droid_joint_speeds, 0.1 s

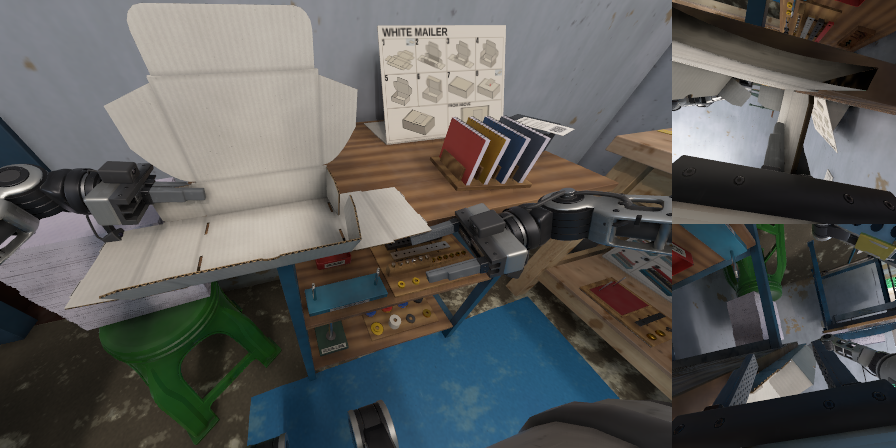R joints 40 99 -64 122 -16 49 -103, 319 -231 819, 17 91 -37, -98 19 0, 70. L joints 54 47 -44 85 137 -69 110, 494 125 895, 1 -98 -18, 100 1 -1, 3. Torso joints 232. Base. Head -15 42. Camera 121 -22 1112, 72 -19 -67, -26 -97 0

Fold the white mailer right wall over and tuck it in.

[0.22, 0.23, 0.43, 0.16, 0.03, 0.25, 0.51, 0.24, 0.01, -0.01, -0.01, -0.01, -0.01, 0.00, 0.01, 0.99, -0.001, 0.000, 0.000, 0.00, 0.00, 0.00]
